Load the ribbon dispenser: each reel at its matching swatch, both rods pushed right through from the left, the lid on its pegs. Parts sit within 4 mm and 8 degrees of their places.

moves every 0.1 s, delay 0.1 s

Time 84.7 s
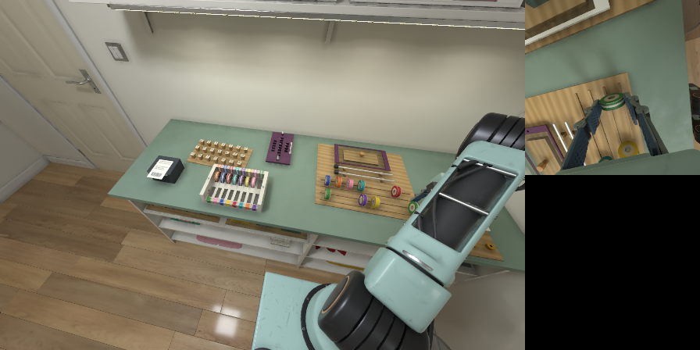C551 R663668350503599514480514403051e598549306

R484456503500500500500
R470465506
R457478508500500500500
R450490510501500500500
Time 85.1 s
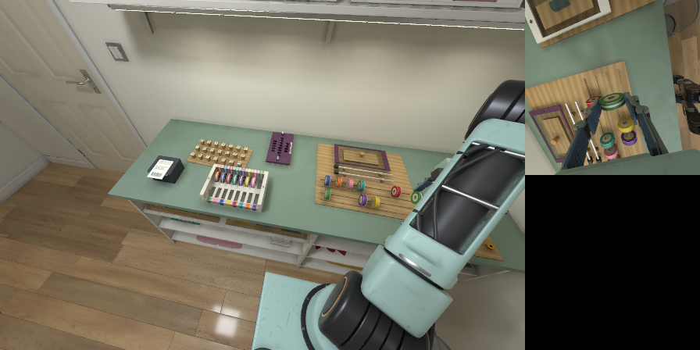C551 R651653352504599515480515403051e587534305

R448497510
R448500510501499501500
R448500510501499501500
R447499510501500500500
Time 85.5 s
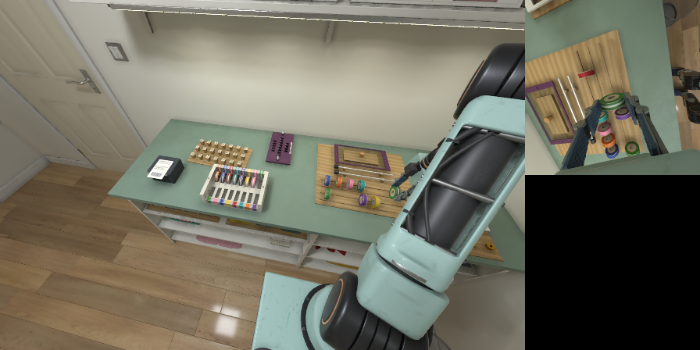C551 R628653356504599517480517403051e574525304

R447499510501500500500
R448500509502499500500
R448501509
R448500510501500501500
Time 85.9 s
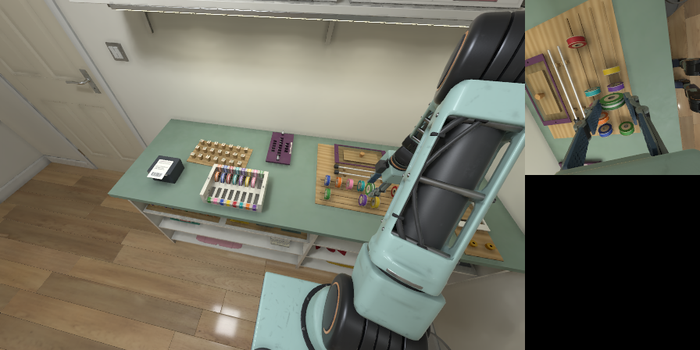C551 R604653360504598519481520404051e562519303

R447500510501500501500
R447500509502499500500
R449500509502499500500
R449500510502500500500
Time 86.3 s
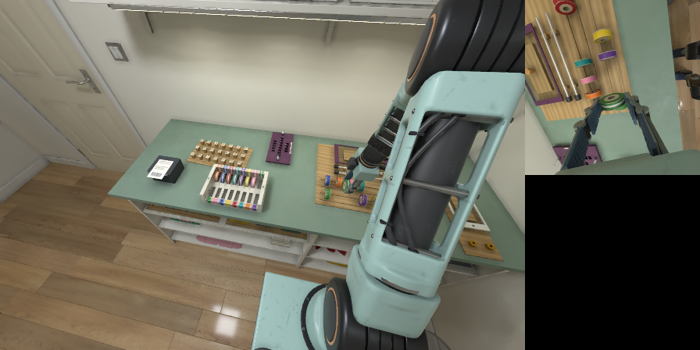C551 R581653364504597522482522404051e550516303

R447500510502500500500
R448500510
R449500509502499500500
R449500510
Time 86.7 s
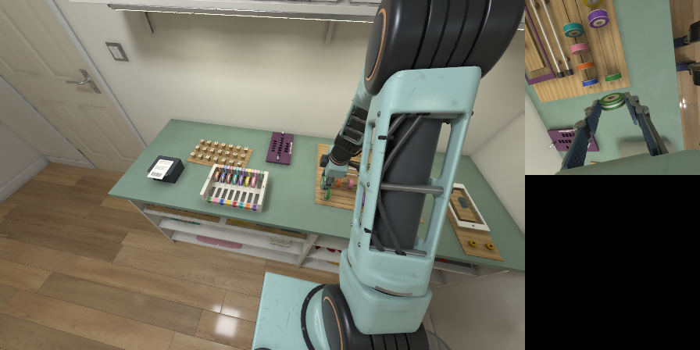C551 R558653368504597525482525405051e536515302

R448500510502500500500
R447500510502500500500
R448500509502500500500
R448500510502500500500
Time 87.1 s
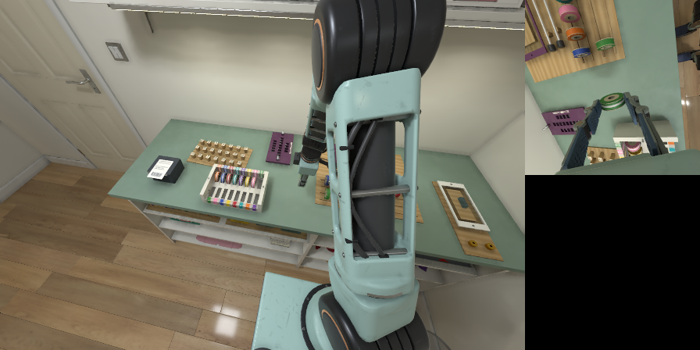C551 R535653372504596527482527406051e521516301

R448500510502499500500
R448501510502499500500
R448502510502500500500
R451504509
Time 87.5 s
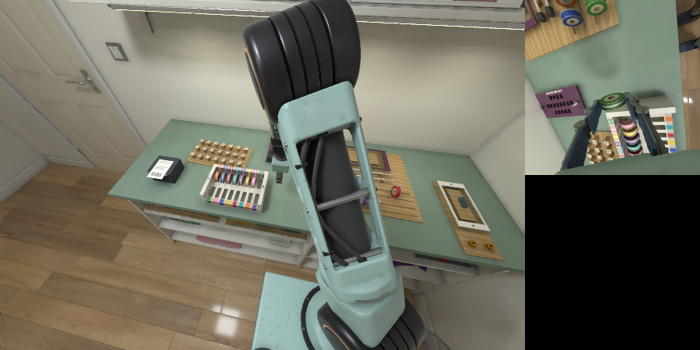C551 R511653376504595529482530406051e504521298

R456505508502499500500
R466505507
R476503505501500500500
R487502503
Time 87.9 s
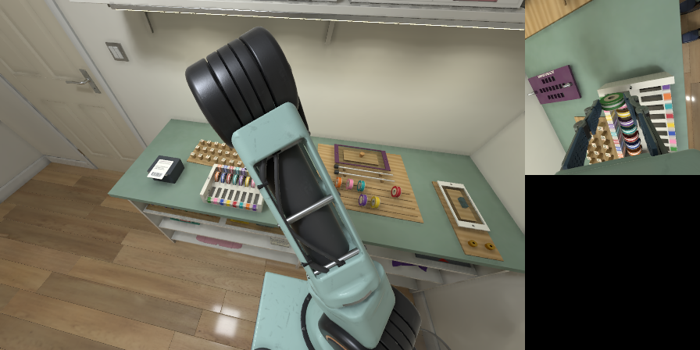C551 R496655379505595531483531407051e494526296

hold
hold
hold
R500508499
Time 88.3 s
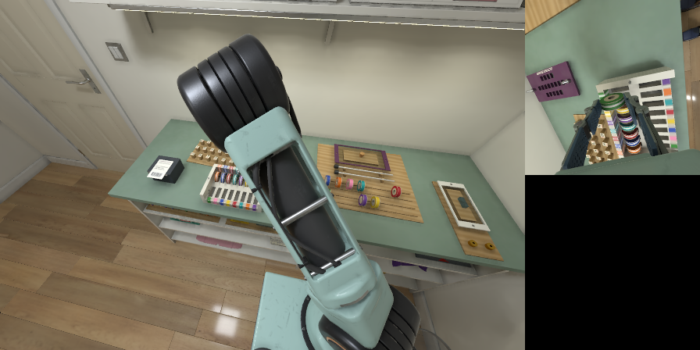C551 R495655379504595531483531407051e493526296

R500516499
R500522500
R500523500
R501521500
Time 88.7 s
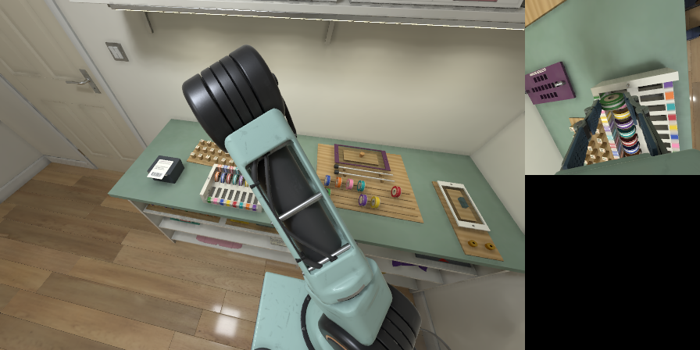C551 R495664379505595531483531407051e492531301

R500515500
R500511500
R500510500
R500510501
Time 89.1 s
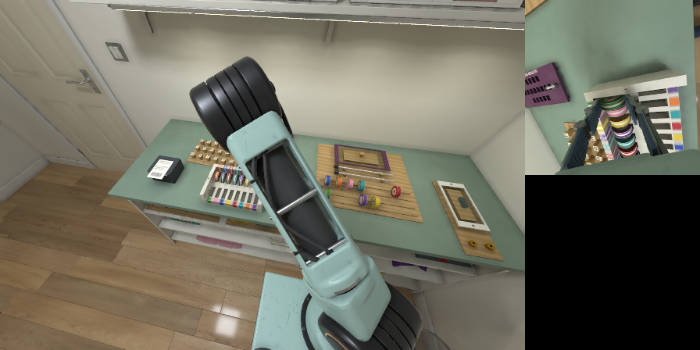C551 R495670379505595531483531407051e492534304

R500508501
R500506501
R500504501500500500510
R500502500500500500506
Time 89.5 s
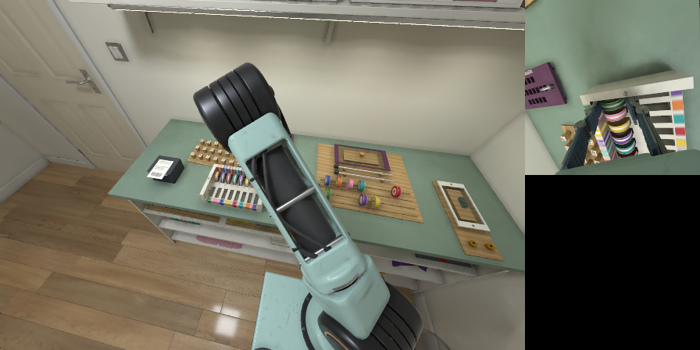C551 R495673379505595531483531407051e492536306

R500500500
R500499500
hold
hold
hold
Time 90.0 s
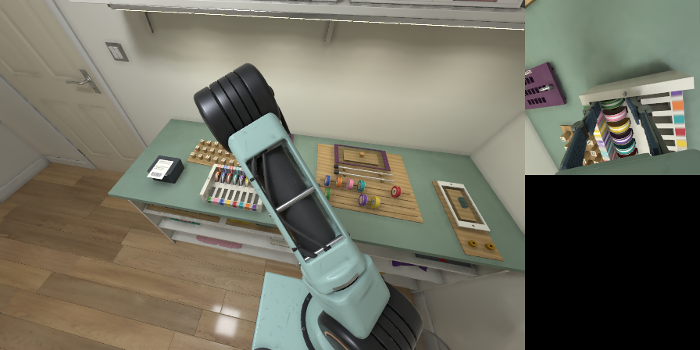C551 R495673379505595531483531407057e492536306

hold
R500484500
R502467500500500500509
R510458499499500500500
R520460497498500500500e520473486
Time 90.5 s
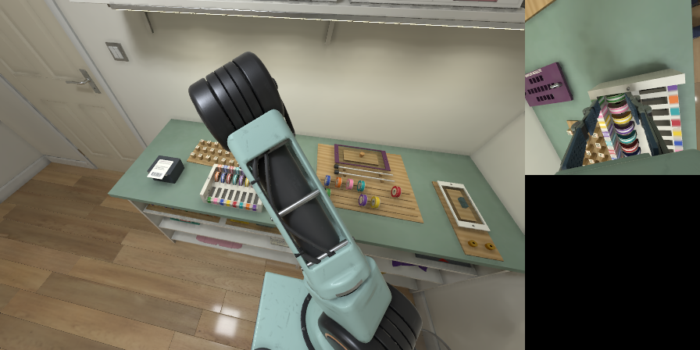C551 R497661379504595531483531407064e494529300

R536473495496501501500e530477497
R549489494494501501500
R554499493493501501500
R553501493493500501500
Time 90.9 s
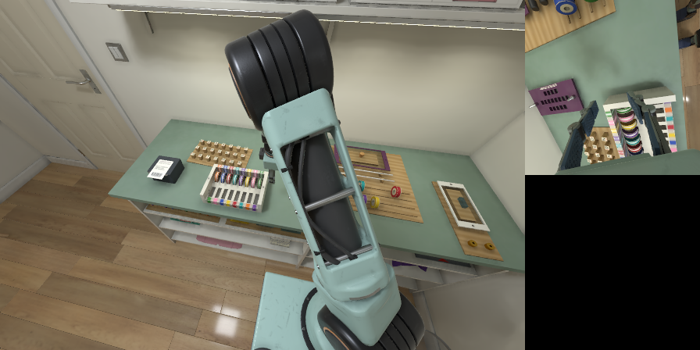C551 R516654377503597524481524405066e508522302

R555501493493501501500
R555502493493501501500
R554503493492501501500
R553504493492501501500
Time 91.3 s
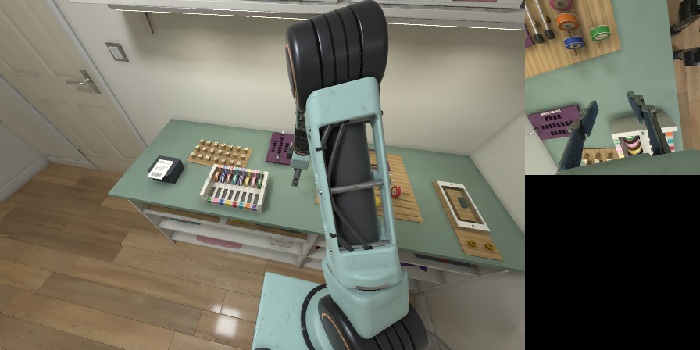C551 R540655374502599513480513403066e522522308

R552508493493500501500
R552512493494500501500
R549516494495501501500
R544518494496501500500
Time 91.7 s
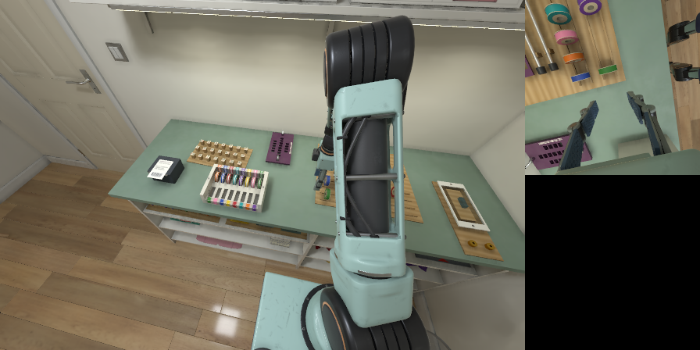C551 R563660371500600503479503402066e535527316

R534516495497500500500
R525513496
R513508498
hold
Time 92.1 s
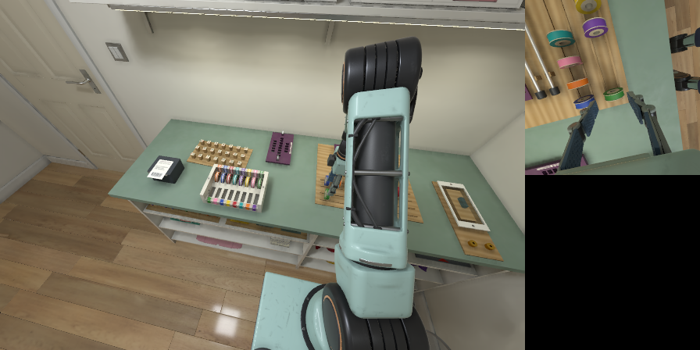C551 R575666370500600500480500402066e542532320

hold
hold
R499510498
R497520497
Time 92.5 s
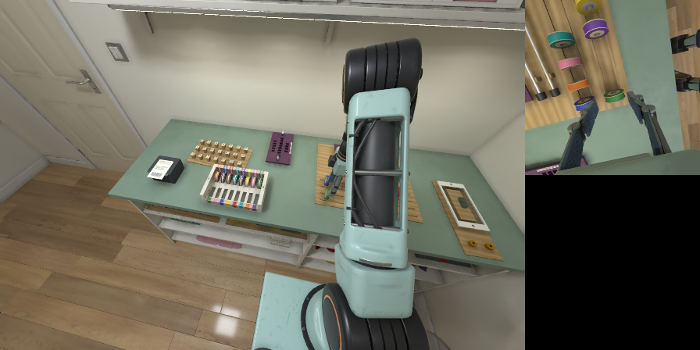C551 R574667370500600500479500402066e542533321

R498522498
R499517499
R500512500
R500507500500500500460
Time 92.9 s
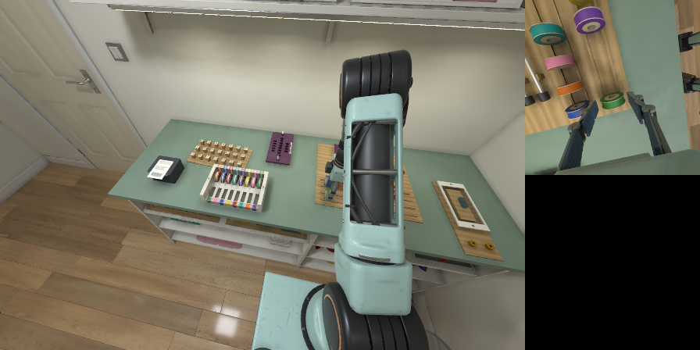C551 R574675369500600500479500402066e543537324

R500502500500500500460
R500500500500500500460
R500499500500500500460
R500499500500500500490
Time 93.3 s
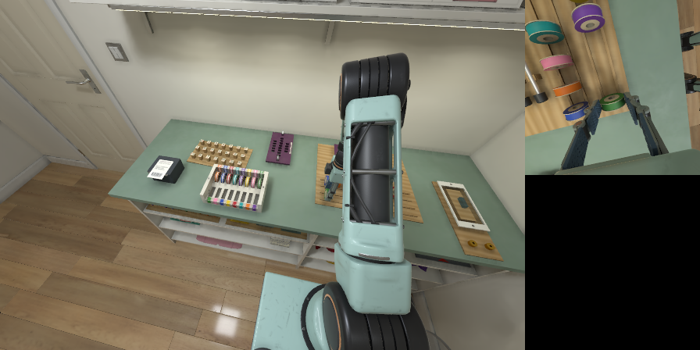C551 R574676369500600500479500402052e543538324

R500500500500500500490
R500500500500500500490
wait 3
R500485500
R499469500
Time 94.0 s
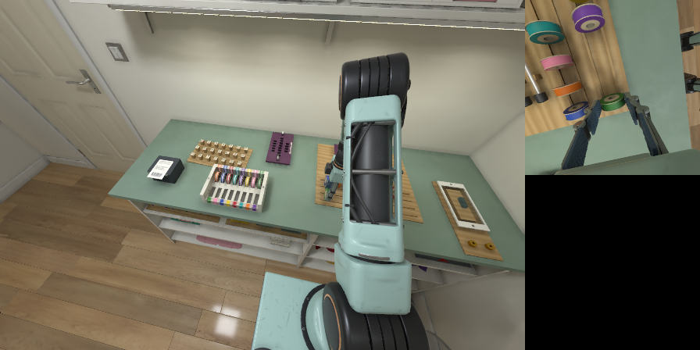C551 R574675369500600500479500402052e543536323

R493459500
R485456501
R471466501
R457478501500499499500
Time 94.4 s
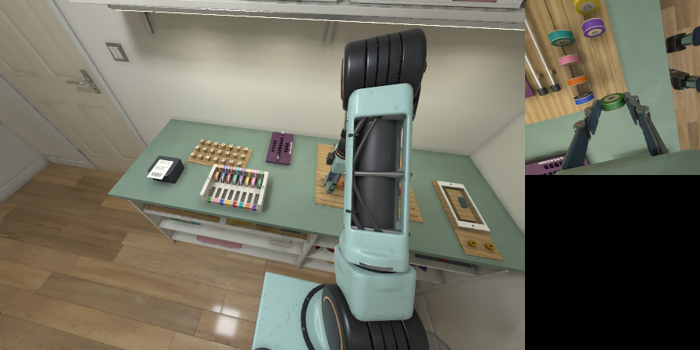C551 R569657369500600501479501402052e536525314

R449489501
R448496501501500500500
R448500501
R448501502501500501500
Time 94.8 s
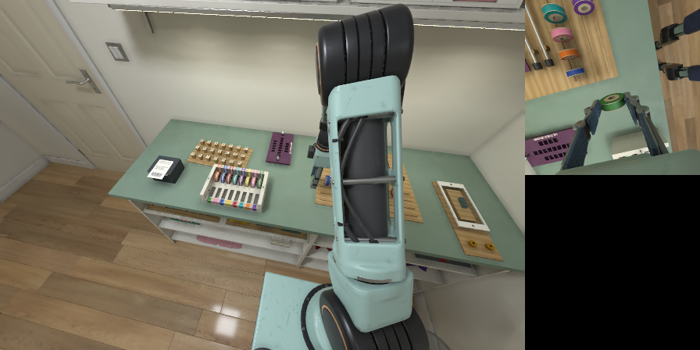C551 R547653369501600502480502402052e524522309

R447500502501499500500
R447500501501499500500
R448500501502500500500
R449500502
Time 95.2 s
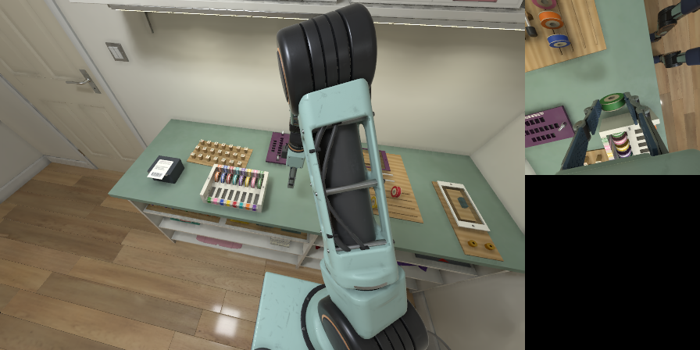C551 R524653369501600503481503402052e513522305

R447500502502499501500
R448501501
R448501501502500500500
R448500501
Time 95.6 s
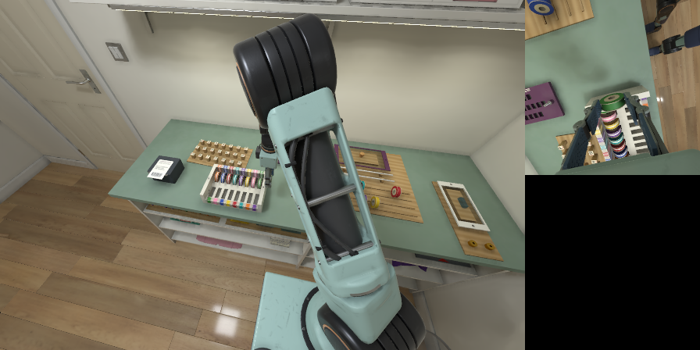C551 R500653370501600506481506402052e501525301

R446500501502499500500
R448500501
R447500502502500501500
R447501502
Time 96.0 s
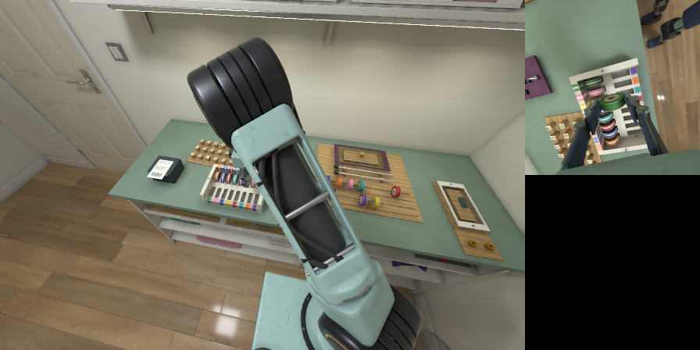C551 R477653370501600508482508402052e490530298

R447501501501500500500
R448502501501499500500
R451503501502499500500
R456504501
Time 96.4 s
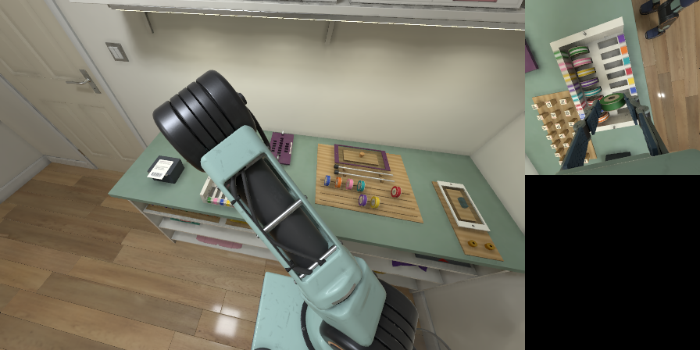C551 R454654370501600509482509402052e480538295

R466503501501500501500
R475503501
R488502501
hold
